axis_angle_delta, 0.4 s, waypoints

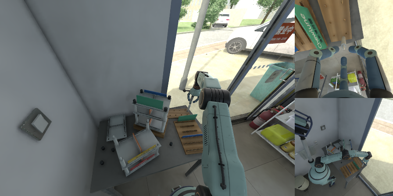R 551 -400 147, 0 0 -100, 58 -82 0, 29, tips 0 -23 146, 20 12 146, -19 11 146. Base. Camera 52 183 747, 72 -24 -65, -31 -95 0

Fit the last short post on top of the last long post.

position: -0.1 0.1 -6.0; gripper: 2.9; thumb: 0.0 0.0 0.0; index: 0.1 0.0 0.0; middle: -0.1 0.1 0.0
